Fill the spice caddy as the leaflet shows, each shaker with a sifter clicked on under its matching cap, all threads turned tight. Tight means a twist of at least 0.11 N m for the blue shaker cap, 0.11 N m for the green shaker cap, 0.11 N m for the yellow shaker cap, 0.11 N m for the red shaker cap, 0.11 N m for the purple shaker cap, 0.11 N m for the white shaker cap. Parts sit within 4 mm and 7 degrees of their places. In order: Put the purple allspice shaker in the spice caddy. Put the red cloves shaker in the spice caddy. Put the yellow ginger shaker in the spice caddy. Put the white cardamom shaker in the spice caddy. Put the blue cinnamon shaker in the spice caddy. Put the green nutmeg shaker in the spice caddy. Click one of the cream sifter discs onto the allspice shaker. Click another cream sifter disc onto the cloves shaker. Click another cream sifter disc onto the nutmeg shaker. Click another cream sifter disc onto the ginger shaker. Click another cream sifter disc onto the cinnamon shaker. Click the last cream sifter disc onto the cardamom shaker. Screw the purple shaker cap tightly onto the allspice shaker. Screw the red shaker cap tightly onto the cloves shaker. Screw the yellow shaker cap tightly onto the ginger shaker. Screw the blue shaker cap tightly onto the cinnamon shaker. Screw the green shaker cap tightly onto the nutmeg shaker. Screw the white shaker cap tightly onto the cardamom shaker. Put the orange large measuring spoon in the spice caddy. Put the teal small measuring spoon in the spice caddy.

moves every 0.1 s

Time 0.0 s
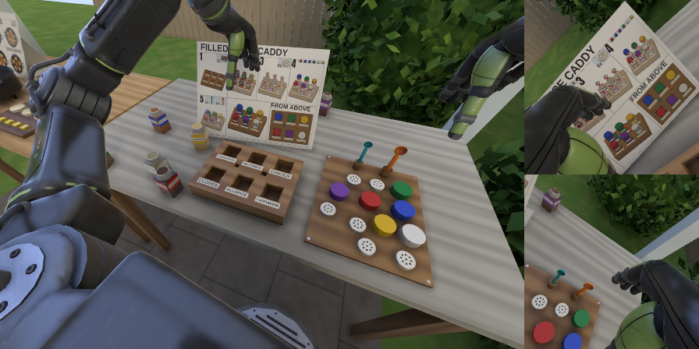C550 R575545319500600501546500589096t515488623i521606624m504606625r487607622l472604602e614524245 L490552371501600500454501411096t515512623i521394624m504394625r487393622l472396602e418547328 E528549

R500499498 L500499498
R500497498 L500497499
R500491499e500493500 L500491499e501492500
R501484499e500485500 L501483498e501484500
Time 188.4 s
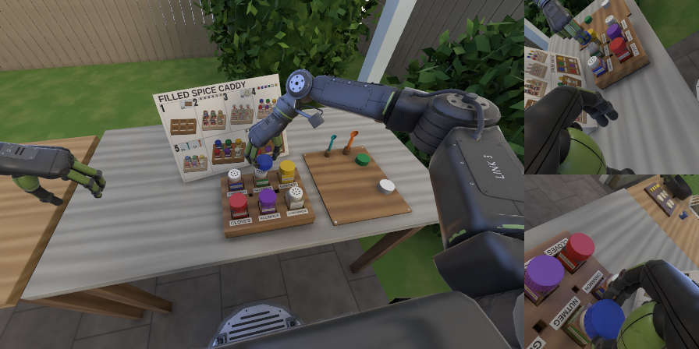C551 R500609352500600500411500455043t515517624i524574626m506575625r490543556l478541551e578555319 L401592308500600500407500464061t515491625i524415626m506415625r490460566l479461560e368558230 E489550

R458498492501469500500e437501513
R459498493501470500500e432503508
R465500494500475500500e439504501
R474501495500482500500 Le501503503
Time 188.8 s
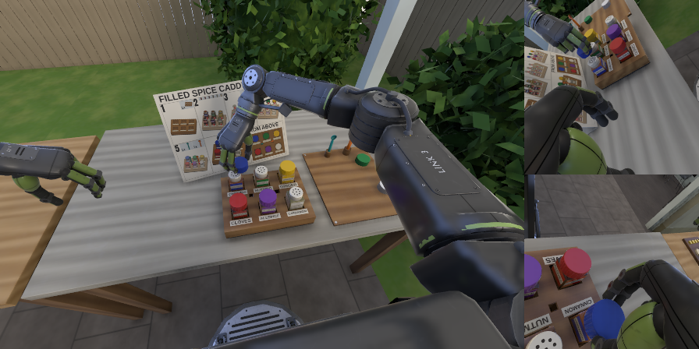C551 R482610349500600500438500422043t515517624i524574626m506575625r490543556l478541551e551556323 L401593308500600500407500464061t515491625i524415626m506415625r490460566l479461560e368558230 E489550

R487501497501491500500
hold
hold
hold
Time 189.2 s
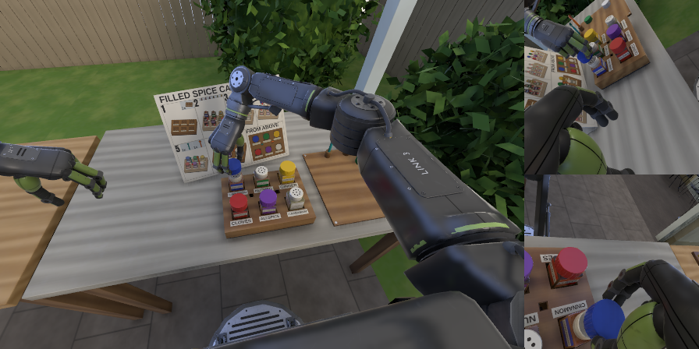C551 R479610349500600500444500417043t515517624i524574626m506575625r490543556l478541551e545557322 L402593308500600500407500464061t515491625i524415626m506415625r490460566l479461560e368559230 E489550

R501499499
hold
R501503499
R502508498
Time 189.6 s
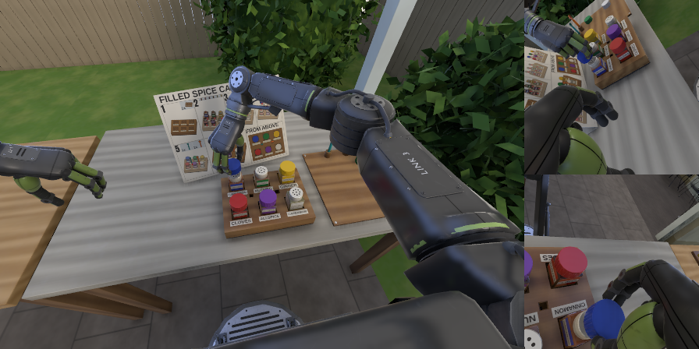C551 R478611349500600500444500417043t515517624i524574626m506575625r490543556l478541551e545557322 L401593308500600500407500464061t515491625i524415626m506415625r490460566l479461560e368559230 E489550

R502513498
R502514498
R502514499499500500500
R501513499
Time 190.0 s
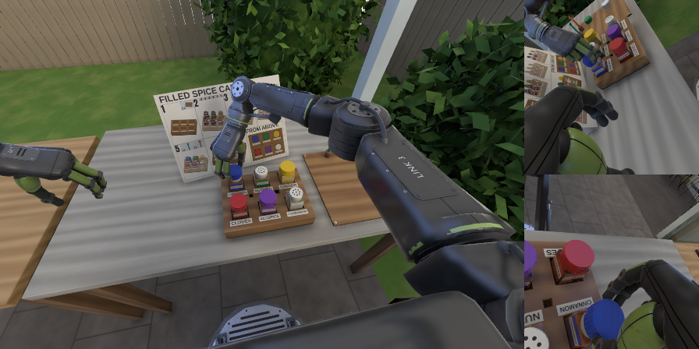C551 R479617348500600500444500417043t515517624i524574626m506575626r490543556l478541551e544561322 L401593308500600500407500464061t515491625i524415626m506415625r490460566l479461560e368559230 E489550

R501510499
hold
R501501499501507500500
R501501499501518500500e523498502
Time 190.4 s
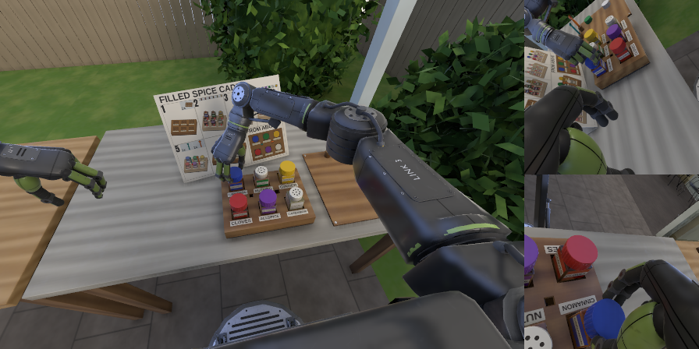C551 R478620348500600500441500419043t515517624i524573626m506575625r490543556l478541551e545562322 L401593308500600500407500464061t515491625i524415626m506415625r490460566l479461560e368559231 E489550

R501501499500531500500
R501502499500542500500e544494501
R501501499500547500500
R501501499500547500500
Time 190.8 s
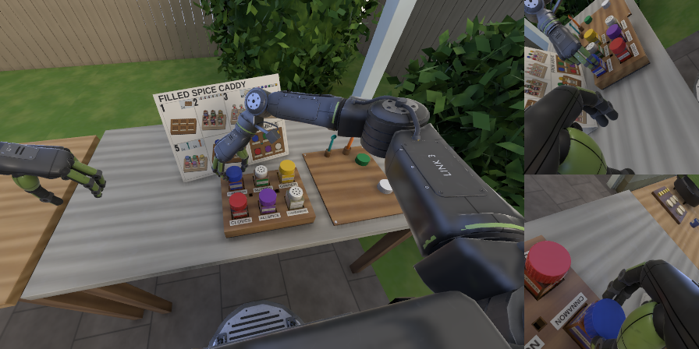C551 R478619349501600500407500462043t515517624i524573626m506575625r490543556l478541551e562558323 L401592309500600500407500464061t515491625i524415626m506415625r490460566l479461560e368559231 E489550

R501501500500543500500e524475497 Le500499501
R501501499500536501500e510467498
R501501500501530500500
R501501500500527500500
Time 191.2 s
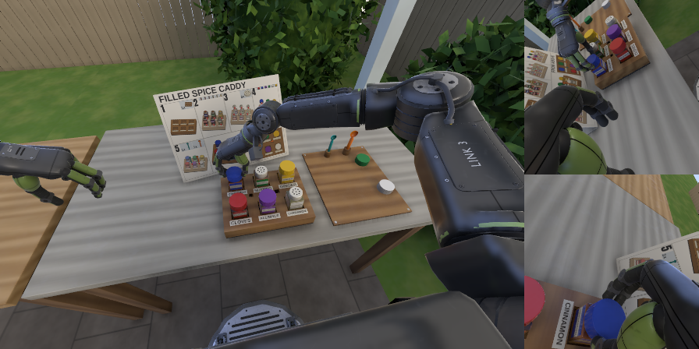C551 R478619349500600500401500516043t515517624i524573626m506575625r490543556l478541551e568546322 L401592309500600500407500464061t515491625i524415626m506415625r490460566l479461560e368559231 E489550

R502501500500526500500
R502501499500525500500e486473497
R502501499500524499500e492490499
R502501499500524499500e499509502
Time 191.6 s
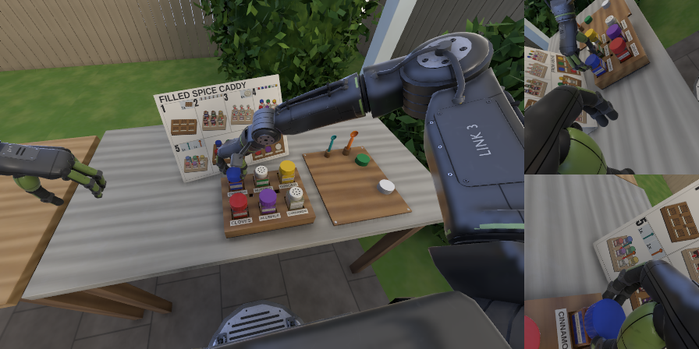C551 R478620349500600499413500550043t515517624i524573626m506575625r490543556l478541551e565536320 L401593309500600500407500464061t515491625i524415626m506415625r490460566l479461560e368559231 E489550

R502502499500526500500e503522504
R502501500501536500500e500530505
R502501501501546500500
R502501501500551499500
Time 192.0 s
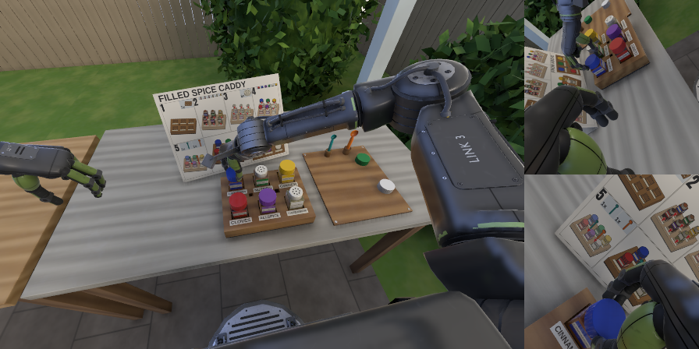C551 R478619349499600499449500586043t515517624i524573626m506575625r490543556l478541551e563544322 L401592309500600500407500464061t515491625i524415626m506415625r490460566l479461560e368559231 E489550

R502501501500551499500
R502501500501551499500
R503500500501551499500t502509499i499496499m500496499e456509499
R503500500501551499500
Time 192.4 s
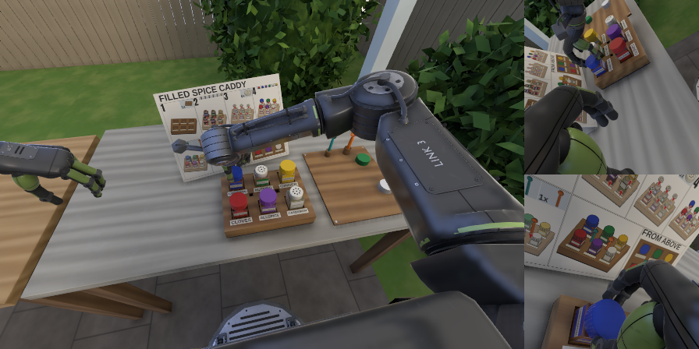C551 R478619349499600499521501598043t515517624i524573626m506575625r490543556l478541551e547548323 L401592309500600500407500464061t515491625i524415626m506415625r490460566l479461560e368559231 E489550

R503500500500550499500e457511494
R502500499500546499500
R502500499501538499500e472522493 Le500501500
R502500498501522500500
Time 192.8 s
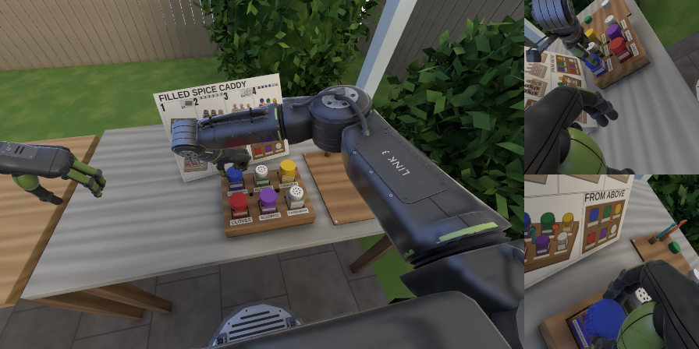C551 R479619350500600500576500564043t516516624i524573625m506575625r490543556l478541551e533554320 L402592309500600500407500464061t515491625i524415626m506415625r490460566l479461560e368559231 E489550

R502500499500508500500
hold
hold
R501499499t500507500i499497500m500498500e500504499
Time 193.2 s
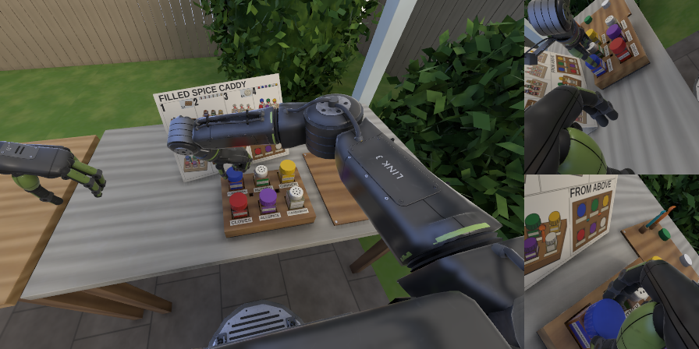C551 R479619349500600500581500559043t516516624i524573625m506575625r490543556l478541551e532556320 L402592309500600500407500464061t515491625i524415626m506415625r490460566l479461560e368559231 E489550

R501498499t500502500i500499500m500499500e500506500
Rt500498500i500501500m500501500e498504500 Le500499500
R502499499500499500500t500496500i500503500m500503500
R501497499500492500500t500495500i500507500m500506500
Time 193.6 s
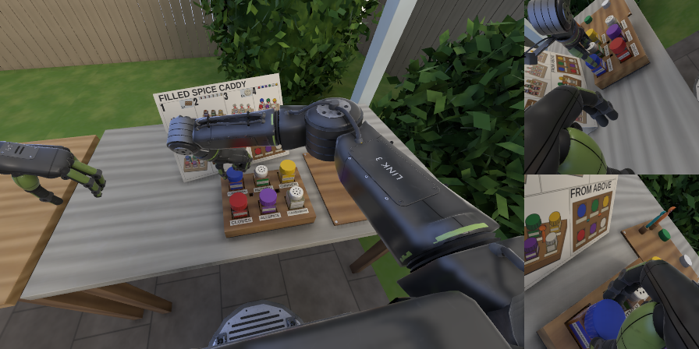C551 R479619349500600500581500559046t516514625i524575625m506576625r490543556l478541551e532558320 L402592309500600500407500464061t515491625i524415626m506415626r490460566l479461560e368558231 E489550

R501500499500483500500t500493500i500510500m500509500r500499502l501498503
R501499500500468501500t500496500m500506500r500498506l500498505
R502499499500454501500i500504500r500498504l500499504
R502499498500448500500t499500500r500498506l500500503
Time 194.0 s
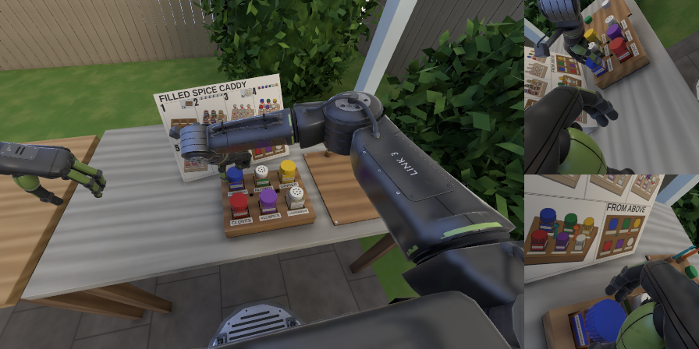C551 R479620349500600500547500589060t516509625i524584626m506584625r490541560l478539555e542555322 L402592309500600500407500464061t515491625i524415626m506415626r490460566l479461560e368558231 E489550

R501498498500447500500r500499505l500501503
R501499499499447501500
R500499499499447501500l500500502e545493498
R501499499500448501500r500500501
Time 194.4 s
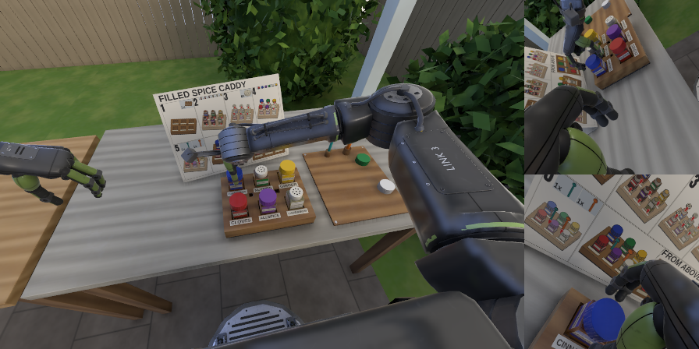C551 R478619349500600499470501595060t515509625i524584626m506584625r490540565l478540558e561552323 L401592309500600500407500464061t515491625i524415626m506415625r490460566l479461560e368558231 E489550

R501499498500450501500r500500501
R501498499499456501500l501500501e522495496
R501499500499463501500
R501499501500467501500
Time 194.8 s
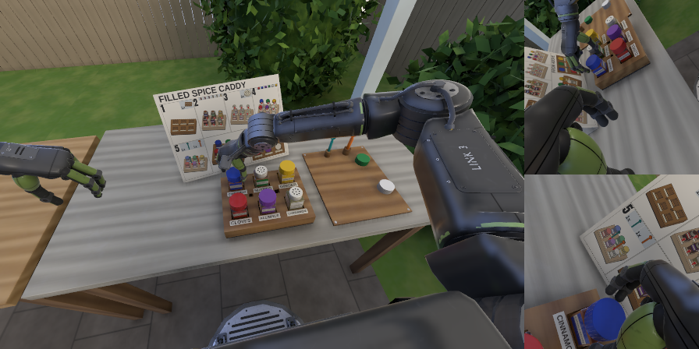C551 R478620349501600499417501556060t515509625i524584626m506584625r490540566l479540559e571551321 L401592309500600500407500464061t515491625i524415626m506415626r490460566l479461560e368558231 E489550

R501500500500468501500l500499501
R501498499500469501500
R501498499500469500500e498524500
R501499499500466500500e492533500
